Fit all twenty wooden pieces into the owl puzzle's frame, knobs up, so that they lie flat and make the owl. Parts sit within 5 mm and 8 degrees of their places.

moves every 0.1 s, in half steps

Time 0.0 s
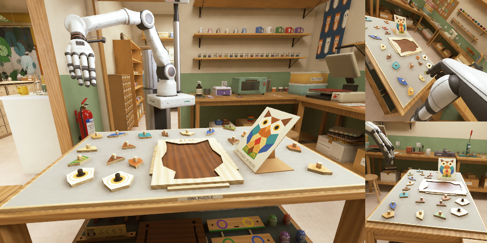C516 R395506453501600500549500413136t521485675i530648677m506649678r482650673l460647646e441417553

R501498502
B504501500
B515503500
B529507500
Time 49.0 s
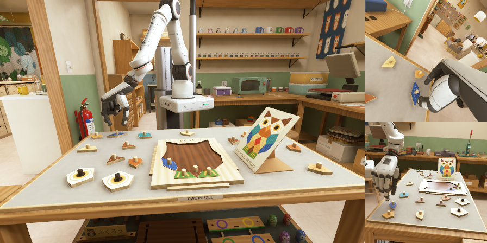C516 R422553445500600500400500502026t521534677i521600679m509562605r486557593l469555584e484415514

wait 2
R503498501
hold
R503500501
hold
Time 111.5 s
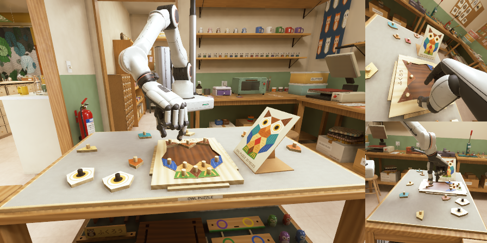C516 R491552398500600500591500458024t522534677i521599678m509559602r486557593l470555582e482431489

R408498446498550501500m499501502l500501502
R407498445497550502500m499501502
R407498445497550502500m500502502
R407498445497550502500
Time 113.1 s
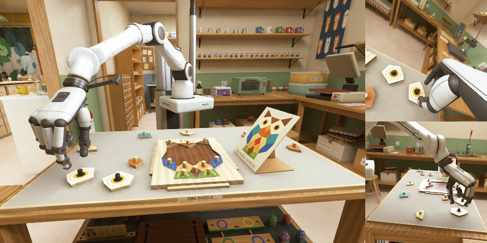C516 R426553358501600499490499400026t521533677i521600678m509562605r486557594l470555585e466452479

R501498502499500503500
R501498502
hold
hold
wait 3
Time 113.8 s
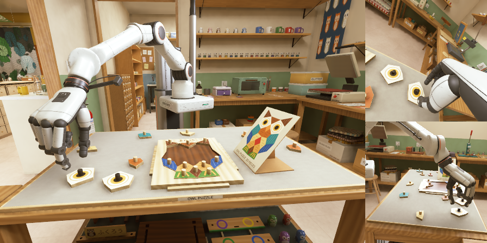C516 R426553358499600499490499400026t521533677i521600678m509562605r486557594l470555585e466452479

R502496503
hold
hold
hold
R506506501t500505500i500493500
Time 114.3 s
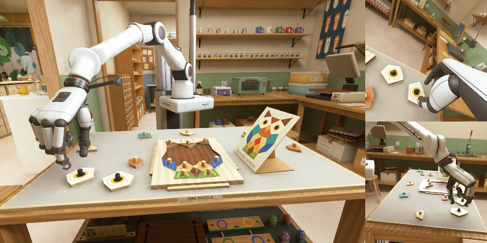C516 R426553358499600499490499400026t521533677i521599678m509562605r486557594l470555585e466452479

R509516499
R511524498497502499500t500505500i500493499
R509524499t500504500i500493499
R507520503t500504500i500494500
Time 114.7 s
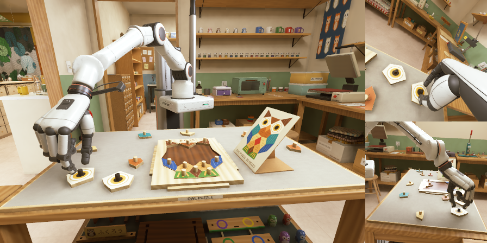C516 R428558357500600498489498401016t522539677i522591678m509562605r486557594l470555585e466453478

R504514502t500504500
R501508502t500504500i501495500
Rt500504500i501494500
R501498502t500504500i501494500
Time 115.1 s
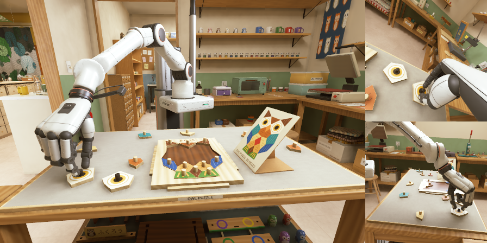C516 R428561357500600498490498401007t522544677i523584678m509562606r486557594l470555585e466454477

Rt499505500i500495500
Rt499505500i500494500
Rt500505500i501494500
Rt500501499i500498499
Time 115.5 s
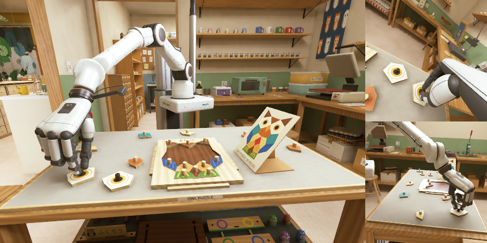C516 R429561357500600498489498401001t521549677i523579679m509562606r486557594l470555585e466454477

Rt501505498i501495497m500500498r500500498l500500498
Rt501507498i501494497m500499495r500500496l501500496
Rr500500496
Rt501504499i501496499m500500498
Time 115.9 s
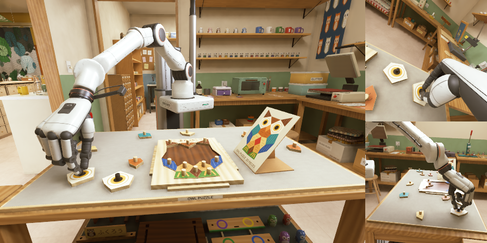C516 R429561357500600498489498401000t521549676i523579678m509561601r486557590l470556581e466454477

Rt500501500i500498500m500501502r500500501l500500501
Rt500499500i499500500m500501503r500500503l499500502
Rt500498500i500501500
Rt500498499i500502499m500500501l500500501
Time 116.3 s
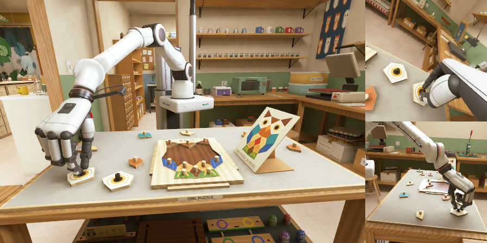C516 R429561357500600498489498401002t521547677i523580678m509562604r486557593l469555583e466454477

Rt500497500i500503500
Rt500494500i499508500
Rt500489500i498514500m500500501l501500501
Rt500488500i499516500
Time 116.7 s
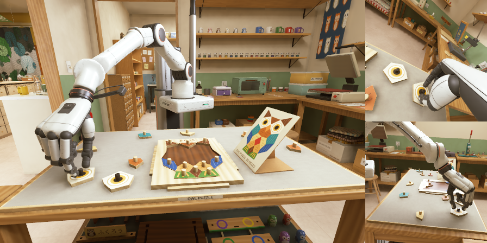C516 R429561357500600498489498401016t521539676i522591678m509562605r486557593l470555583e466454477

Rt500492500i499511500r500500501
Rt500497500l500500501
hold
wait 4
R499496503
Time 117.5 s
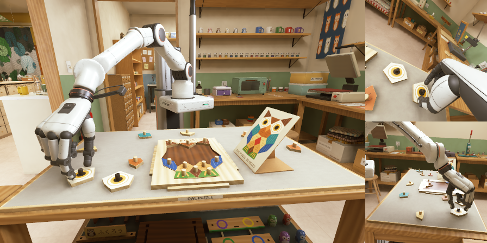C516 R429561357500600498489498401025t521533676i522598678m509562605r486557594l470555584e466454477

R499486503
R499476503
R499464503500506500500
R498462504500512500500
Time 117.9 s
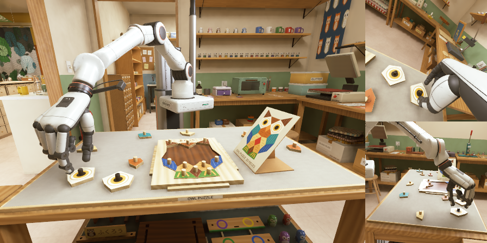C516 R428555357500600498486498401025t521533676i522598678m509562605r486557594l470555584e467452478

R494470506500510500500
R489484509500508500500
R491496508
R496498505
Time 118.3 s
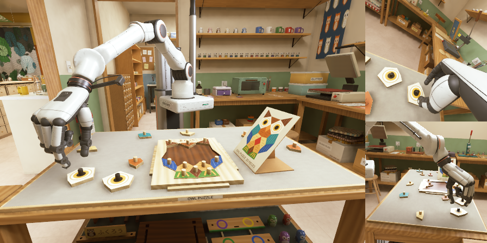C516 R426553358500600498481498402025t521533676i522598678m509562605r486557594l470555584e467450479

hold
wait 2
R506506501t501505500i500496500
R508516502
R510524501t500505500i500496500
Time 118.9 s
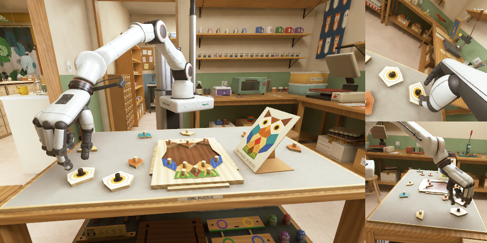C516 R427555358500600498482498402019t522538676i522595678m509562605r486557594l470555584e467450479

R508524502t500503500i500495500m500500501
R506522501t500503500
R501514502t500503500i500495500
R501508502t500503500i500495500
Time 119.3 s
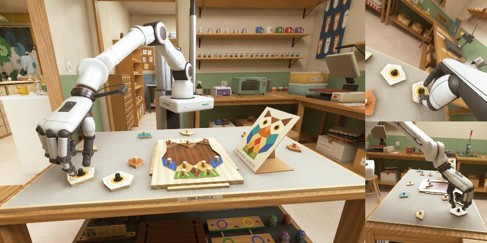C516 R428560358500600498482498402014t522541676i522591678m509562606r486557594l470555585e467452478

Rt500503500i500495500
R502500503t499503500i500495500
Rt499503500i500495500
Rt500503500i501495500
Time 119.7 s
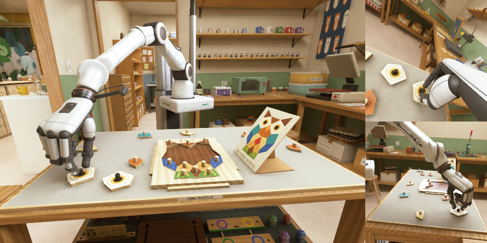C516 R428561358500600498482498402006t521545676i522584678m509562606r486557594l470555585e467453478

Rt500504500i500495500
Rt500504500i500494500
Rt500504500i501494500
Rt500499500i500497499
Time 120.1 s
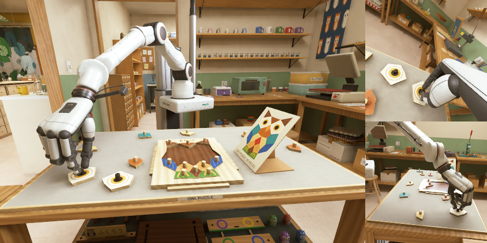C516 R428560358500600498482498402001t521548677i523579679m509562606r486557594l470555585e467452478

Rt501503499i501495498m500500498r499500499l500500499
R499496503t501506498i501494497m500499495r500500496l501500496
R501486502501496502500t501507498i501495498l501501496
R505470504501490502500m500500495r500500496l501501496
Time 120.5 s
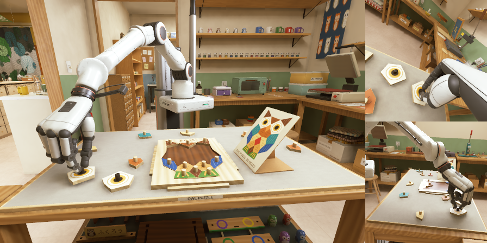C516 R428559358499600499484498401000t522548676i523578678m509561601r486557590l470556581e467452478

R517454513500478500500i501495499m500500495r500500496l501501496
R534448524499464498500r500500496
R560458536499450498500m500500496r500501496l500501497
R581474547502442499500m500500496r499501496l500501497
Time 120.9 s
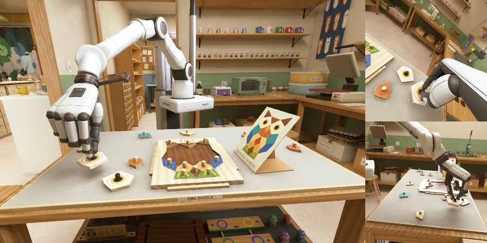C516 R438550364499600498513498401000t522548676i523578678m509562596r486557585l470557576e468446482

R595486554502438499500
R599494557501436497500m500501497r499501498l500501498
R600498558502436496500
R600500558502436496500m500501498r500502499
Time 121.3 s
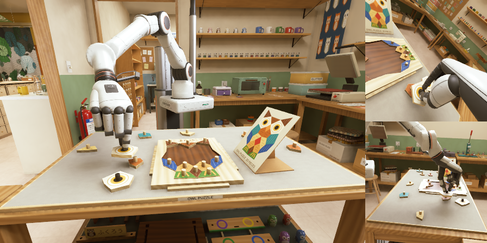C516 R456549374499600497552498414001t522548676i523578678m509563592r486558583l469558574e471439485

R599498557503434498500
R600500558505434497500
R597498558505436497500
R597500558503436498500
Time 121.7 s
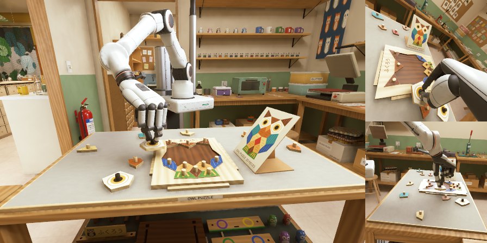C516 R476549386500600498586499448001t522548676i523578678m509563591r486559582l469559574e476437485

R591498552503442498500
R581500547505448497500
R565508540505456497500
R549518531503466498500
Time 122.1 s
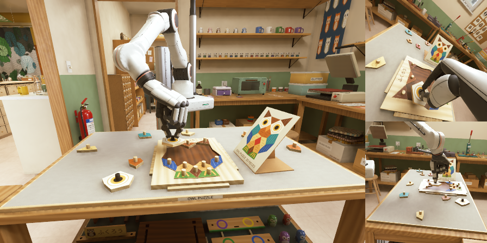C516 R494550396501600498599499488001t522548676i523578678m509563591r486559582l469559574e482437484

R529522520503478498500
R512522509503490498500
R502514503
R499506503
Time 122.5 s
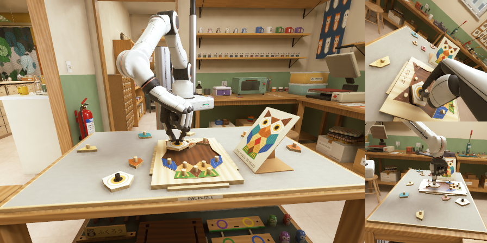C516 R497555398502600500600498495001t522548676i523578678m509563591r486559582l469559574e483440481

hold
hold
hold
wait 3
R499502503497504495500
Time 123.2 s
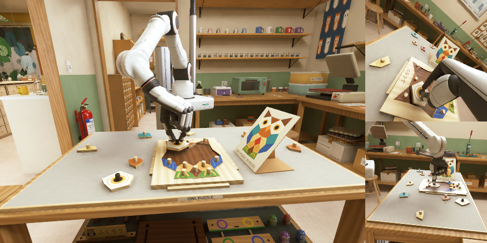C516 R497555398502600500600498495001t522548676i523578678m509563591r486559582l469559574e483440481

R499506503496508490500
R499508503
R501508502499504498500
R501508502
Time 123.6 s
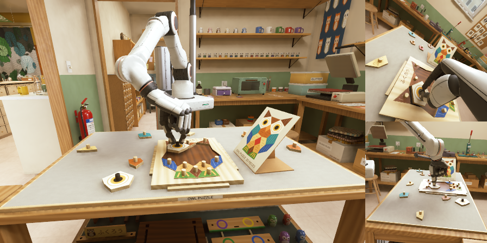C516 R497557397506600498599494490001t522548676i523578678m509563591r486559582l469559574e482441481

R500508504
R497506507
R496504509
R496502509
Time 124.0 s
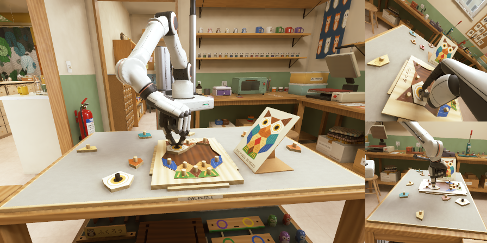C516 R496559398506600498599494490001t522548676i523578678m509563591r486559582l469559574e481441481

R498500508
R497500507
hold
hold
hold
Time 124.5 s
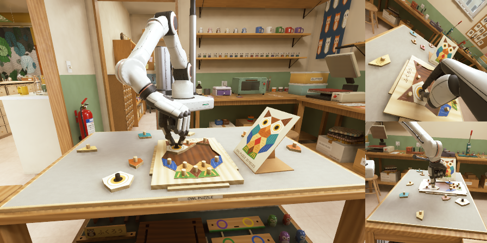C516 R496559399506600498599494490001t521549676i523578678m509563591r486559582l469559574e481441481

R502500503t501503499i500497499
Rt501500500i500499500
R499500503t500499500i500501500
R499500503t500499500i500502500
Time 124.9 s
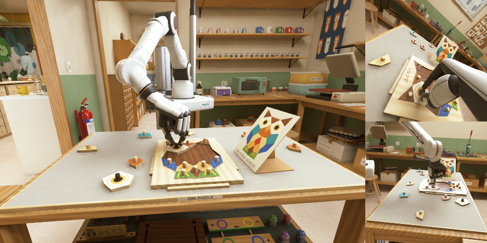C516 R496559399506600498599494490002t521547676i523579679m509563591r486559582l469559574e481441481

Rt500498500i500503500
R501494502t500497500i500503500
R501480502t500492500i498512499m500498504r500499503l501498503
R497468499500504500500t500487500i498516499m500499507l501497504
